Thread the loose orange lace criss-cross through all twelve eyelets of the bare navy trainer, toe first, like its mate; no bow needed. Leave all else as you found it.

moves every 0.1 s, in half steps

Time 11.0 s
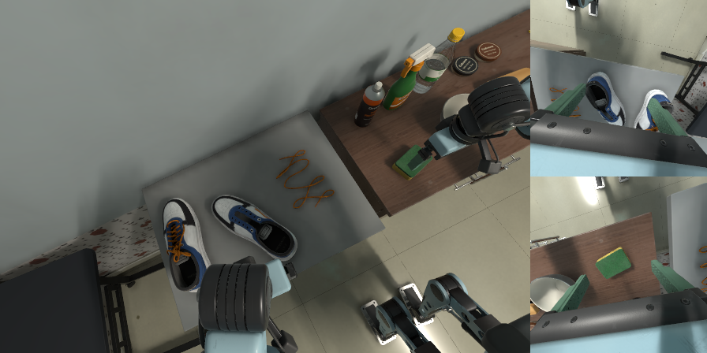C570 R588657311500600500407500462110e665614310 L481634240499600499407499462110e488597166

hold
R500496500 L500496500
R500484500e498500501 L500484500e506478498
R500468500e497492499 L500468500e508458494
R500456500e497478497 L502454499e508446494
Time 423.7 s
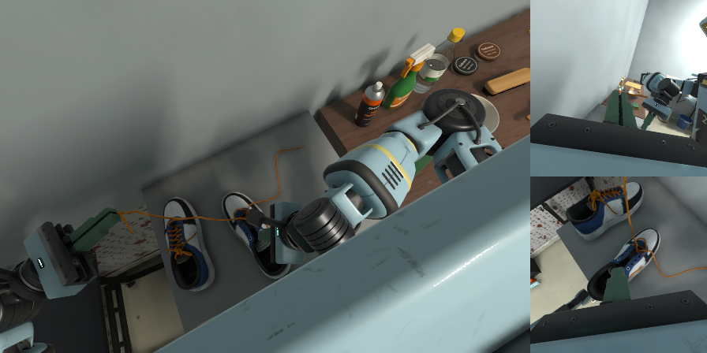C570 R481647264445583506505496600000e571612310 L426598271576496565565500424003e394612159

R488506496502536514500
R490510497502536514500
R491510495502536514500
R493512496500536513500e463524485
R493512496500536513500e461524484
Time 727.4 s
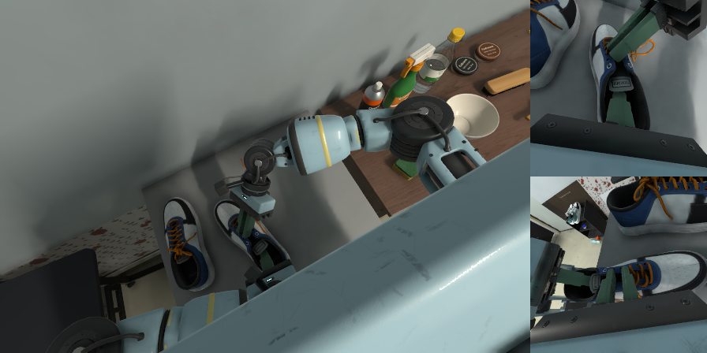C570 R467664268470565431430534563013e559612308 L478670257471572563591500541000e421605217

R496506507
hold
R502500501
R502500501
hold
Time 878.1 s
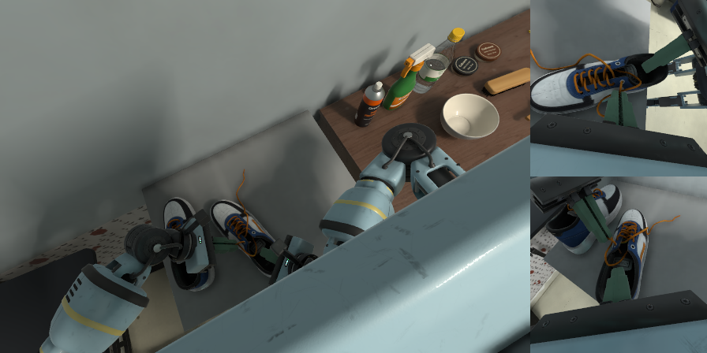C570 R480663257436572528540500592000e561629304 L460665261559581502532479408003e401602190

R505510496
R508520493
R505528494e505510496
R500526500e505506498
R491518509
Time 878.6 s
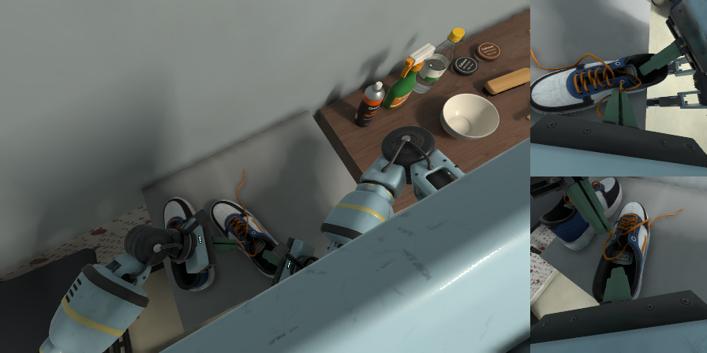C570 R481667255436571528540500592000e562631303 L460665261559581502532479408003e401602190

R487512516 L500502500
R486502518
R486490513
R491490509
hold
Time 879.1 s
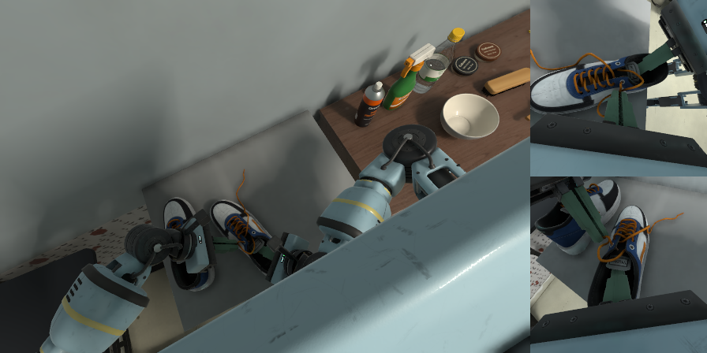C570 R478668259436572528540500592000e562630303 L460665261559581502532479408003e401602190

hold
hold
L496500498502498496500
R500502500 L493500496504496493500
R501506498 L491502495502496492500
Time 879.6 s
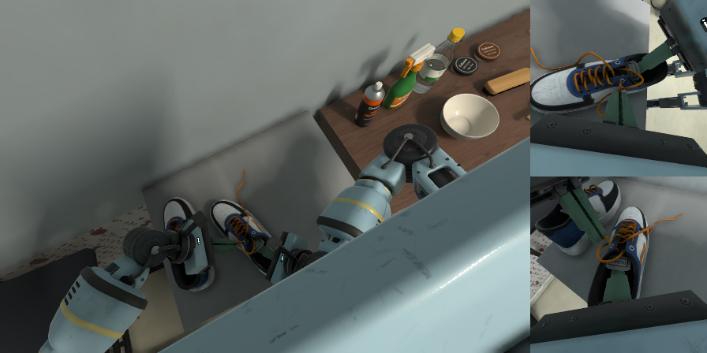C570 R478668259436571528540500592000e562630303 L460665261561579504533479408003e400603188

R501508498 L493500496502498492500
R501506498 L495500497
hold
hold
hold
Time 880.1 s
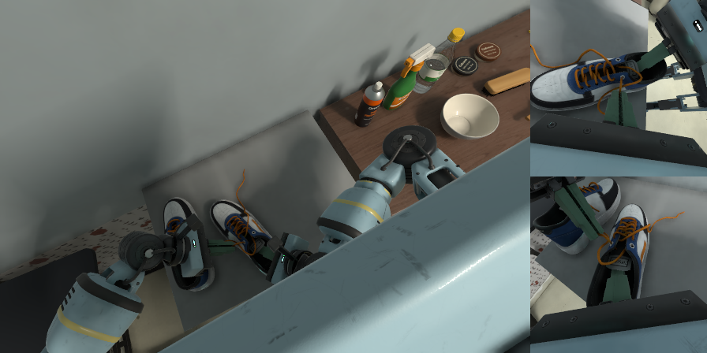C570 R478669259436571528540500592000e562631303 L459665260564577505533479408003e400605186

L504500502499500502500
L507500504498500504500
L509500505498502504500
L507500504498502504500
hold
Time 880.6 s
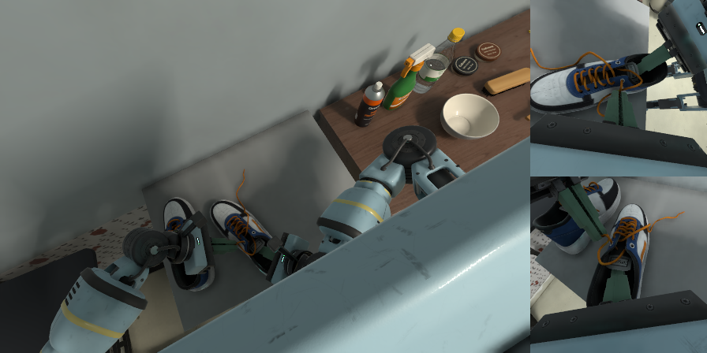C570 R478669259436572528540500592000e562631303 L460666261562579504533479408003e400604188

hold
hold
R512502495
R523500487
R521486486
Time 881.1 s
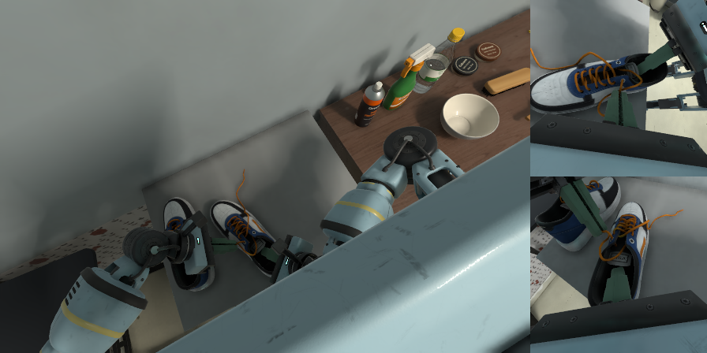C570 R481669257436572528540500592000e563632303 L460665261561579503533479408003e400604189

R510474494e493484505
R494468508
R482474518
R478492520
R482510518
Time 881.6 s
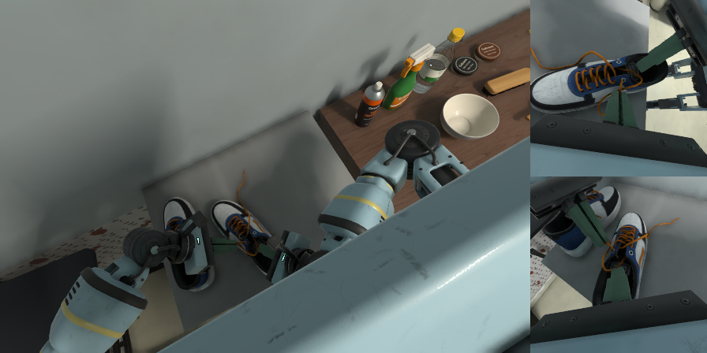C570 R479663259436572528540500592000e562627304 L460665261561579503533479408003e400604189

R491520509 L502500501502504501500
R500524500 L504500505503508504500
R504516497 L504500505503508504500
L504500505504508502500
L505500503504508502500
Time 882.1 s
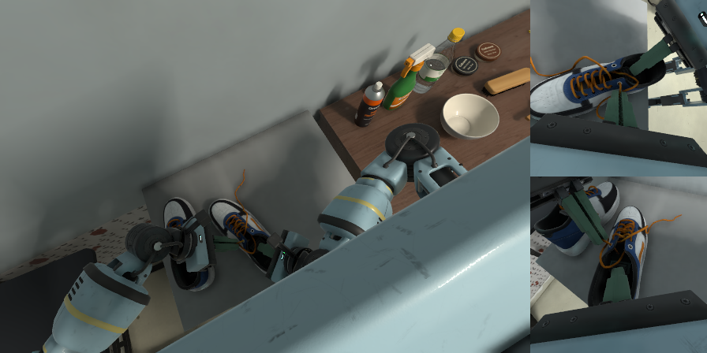C570 R478667260436571528540500592000e563630304 L461665262560580502528481406003e401603191

L506500501504508502500
hold
hold
L500500500
hold
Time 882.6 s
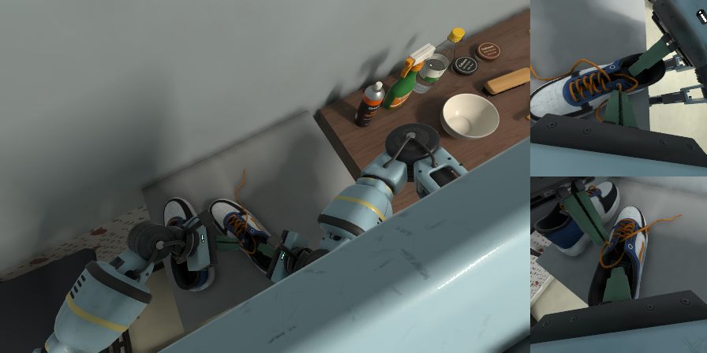C570 R478667260436572528540500592000e563630304 L462665262559580501524483405003e402603191

hold
L498500499498492499500
L496500498496484498500
L495502497495482497500
L496502498495484497500
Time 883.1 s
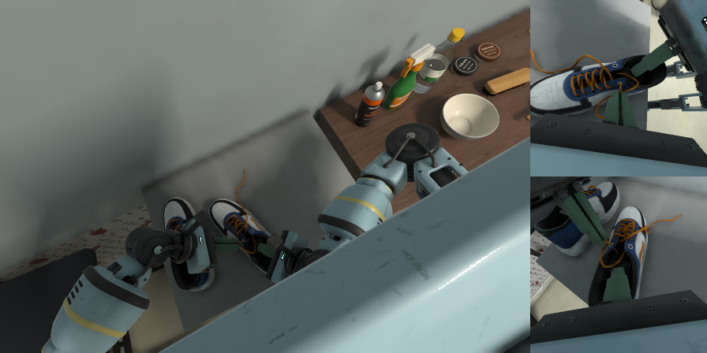C570 R478667260436572528540500592000e563630304 L461665261560580504533481408003e401603189

L498500499496490498500
L500500500498496499500
L500500500
hold
hold
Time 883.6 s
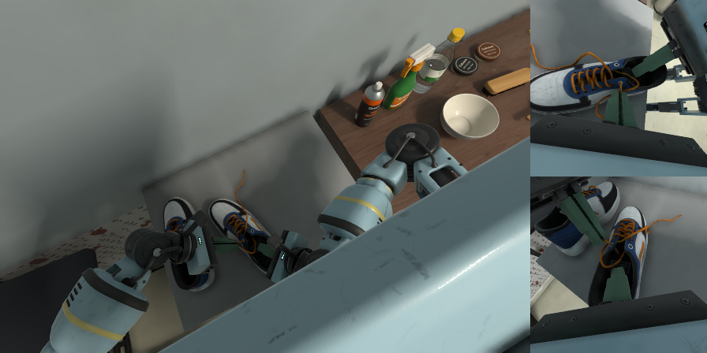C570 R478667260436572528540500592000e563630304 L461666261561579506537478410003e400603188

R497490501 L497498501497500505500
R495480502 L494496499495498511500e503474511
R487478507 L494494499495498513500
R483486511 L494496499495498513500
R486500511 L494498499495500509500
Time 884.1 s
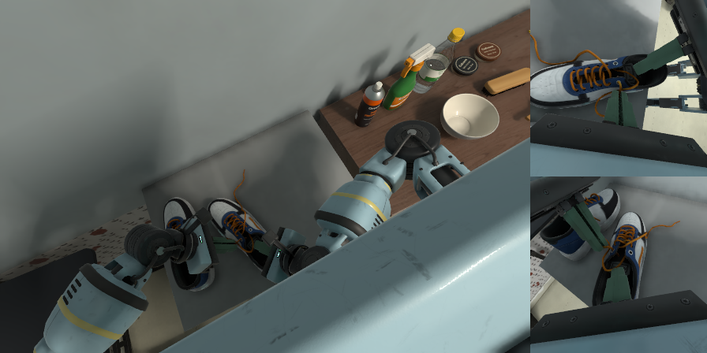C570 R476663261436572528540500592000e562628304 L460664261553584504540479411003e401598191

R492514507e500498500
R499520502
R504518497
R505512496
hold
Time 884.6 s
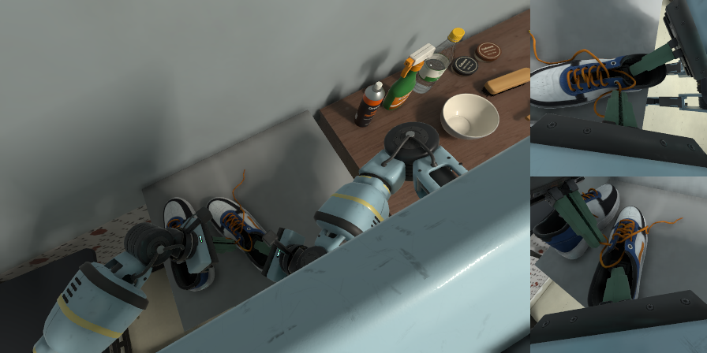C570 R476667261436571528540500592000e562629304 L459664261552585503540478411003e401598191

hold
hold
hold
hold
hold
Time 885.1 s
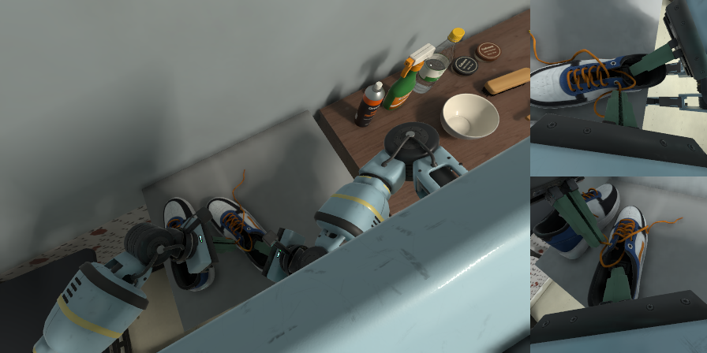C570 R476667261436571528540500592000e562629304 L459664261552585503540478411003e401598191

hold
hold
R497488501500498500500 L499500502
R495474502 L496500503500498500500
R491468504500498500500 L494500504
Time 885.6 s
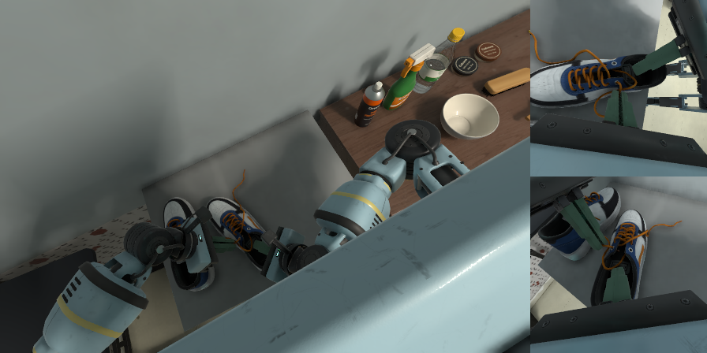C570 R475664261436572527539500592000e562627304 L459664261552585503541478411003e401598191

R489474508 L492500503
R488486510 L494500504
R487496511 L494500504
R493508505
R500518500
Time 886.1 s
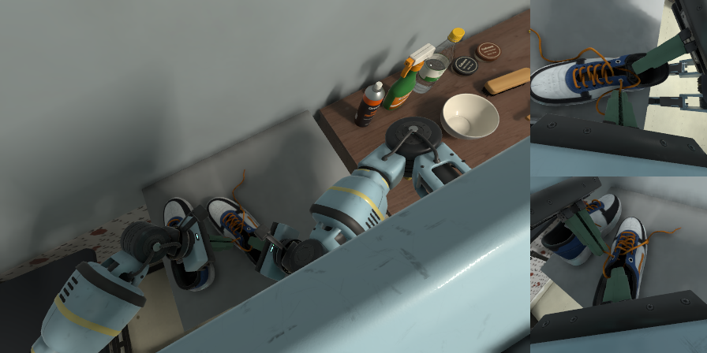C570 R473662263436572527539500592000e561625305 L457664262552585503541478411003e401598191

R504522497 L500500500500498500500
R505520496e503506499
R505518496
R505514496
R504510497
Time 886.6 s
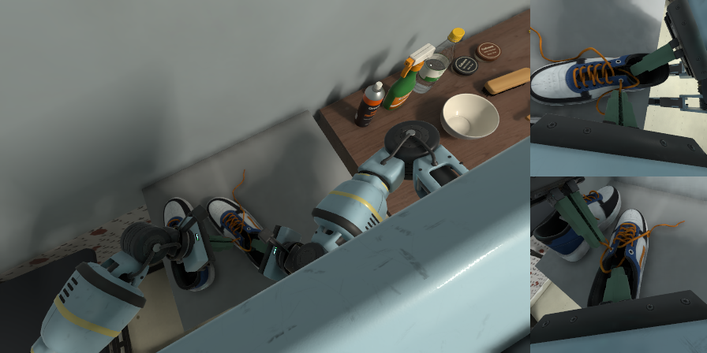C570 R474667262436572527539500592000e562628304 L457664262552585503541478412003e401598191

hold
hold
hold
hold
L504502502
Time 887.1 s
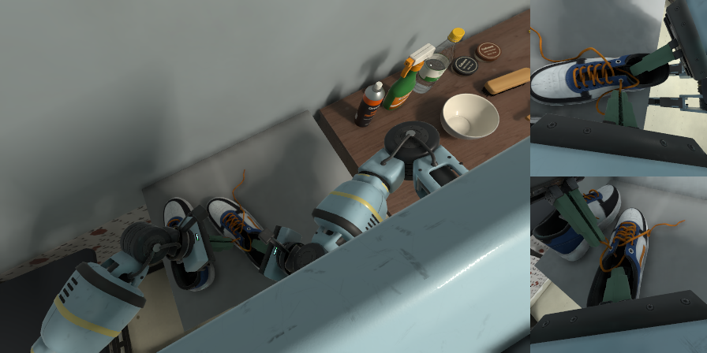C570 R474667262436572527539500592000e562628304 L457664262552585503541478412003e401598191

L505504503
L507504504502500501500
L507502504503500504500
hold
hold
